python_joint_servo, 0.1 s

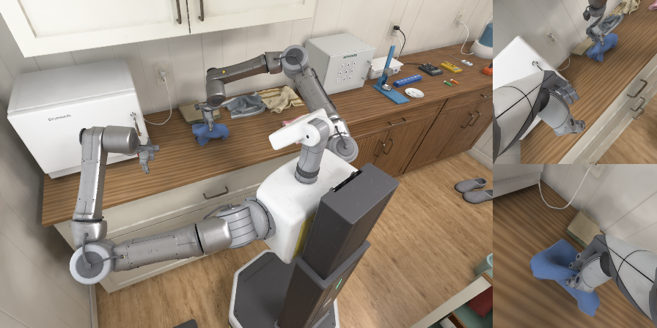R joints 117 41 -110 84 -83 62 -103, 663 -45 527, -16 4 -99, 96 -23 -16, 4, tips 16 33 136, 25 52 135, 7 54 137, -11 76 131. L joints 43 75 0 111 -87 93 -172, 495 318 637, 0 -1 -100, -85 53 0, 46, tips 14 -20 134, 25 -82 135, 7 -81 135, -11 -82 131. Torso joints 538. Base. Camera -277 522 1375, 54 -46 -71, -63 -78 3
right.servo_j([2.037, 0.720, -1.918, 1.457, -1.448, 1.086, -1.794])
right.gripper.move(0.004)
right.move_thumb(0.016, 0.033, 0.136)
right.move_index(0.025, 0.052, 0.135)
right.move_middle(0.007, 0.054, 0.137)
right.move_ring(-0.011, 0.076, 0.131)
left.servo_j([0.742, 1.318, -0.002, 1.937, -1.518, 1.626, -2.998])
left.gripper.move(0.046)
left.move_thumb(0.014, -0.020, 0.134)
left.move_index(0.025, -0.082, 0.135)
left.move_middle(0.007, -0.081, 0.135)
left.move_ring(-0.011, -0.082, 0.131)
torso.move(0.538)
base.move(0.000, 0.000, 0.000)

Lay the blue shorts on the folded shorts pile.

right.servo_j([2.063, 0.704, -1.934, 1.528, -1.505, 1.073, -1.688])
right.gripper.move(0.000)
right.move_thumb(0.017, 0.051, 0.131)
right.move_index(0.023, 0.045, 0.132)
right.move_middle(0.006, 0.047, 0.133)
left.move_thumb(0.013, -0.019, 0.133)
left.move_middle(0.006, -0.082, 0.135)
left.move_ring(-0.011, -0.081, 0.132)
